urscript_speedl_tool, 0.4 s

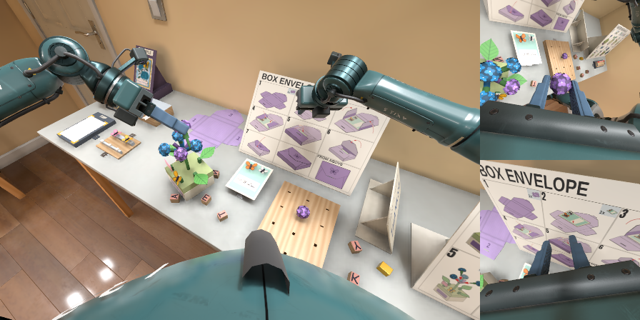R 200 343 512, 0 78 63, 100 1 -1, 32. L -127 273 342, 77 63 -5, 41 -56 -72, 34. Base. Head 5 48. Camera 572, 0 74 67, 100 0 0

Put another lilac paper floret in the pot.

speedl(in_tool([0.000, 0.000, 0.000, 0.00, 0.00, 0.00]), a=5) # right
rq_move(181) # right
speedl(in_tool([-0.018, -0.205, -0.104, -0.02, 0.60, -0.35]), a=5) # left
rq_move(180) # left
set_base([0.000, 0.000, 0.000])
set_head([0.00, 0.00])
